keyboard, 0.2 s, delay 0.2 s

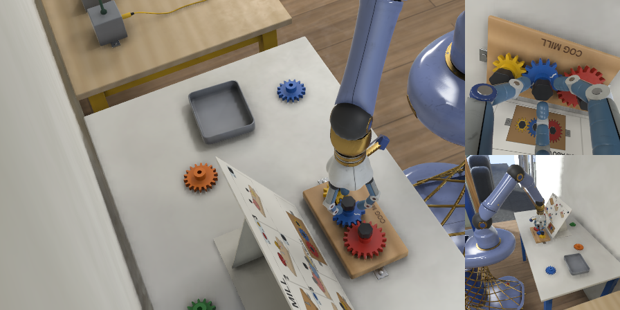R 99 1225 844, -1 100 -1, 15 0 -99, 37, tips 0 -27 146, 23 13 146, -23 14 146. Base. Camera 1300, -9 78 62, 99 11 0

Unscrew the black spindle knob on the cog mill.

> e24
